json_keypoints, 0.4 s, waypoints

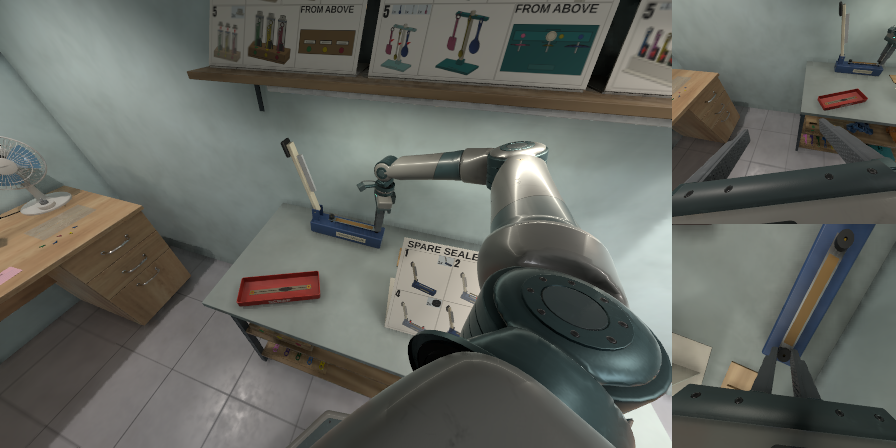R 557 -579 98, 0 0 -100, 79 -62 0, 24. L 535 385 343, 57 -52 -64, -62 -78 9, 128. Base. Head -36 43. Camera 121 -49 729, 59 -43 -68, -59 -81 0
{"right": {"points": [557.6, -578.9, 218.1, 540.1, -565.2, 98.1, 574.4, -592.0, 98.0]}, "left": {"points": [466.1, 446.9, 419.7, 489.1, 326.6, 349.9, 580.2, 442.5, 336.9]}, "base": [0.0, 0.0, 0.000], "head": [-0.629, 0.751]}

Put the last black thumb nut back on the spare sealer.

{"right": {"points": [558.5, -579.4, 218.0, 534.7, -564.6, 98.1, 581.3, -593.8, 97.9]}, "left": {"points": [466.3, 446.8, 419.6, 489.3, 326.4, 349.9, 580.4, 442.3, 336.9]}}
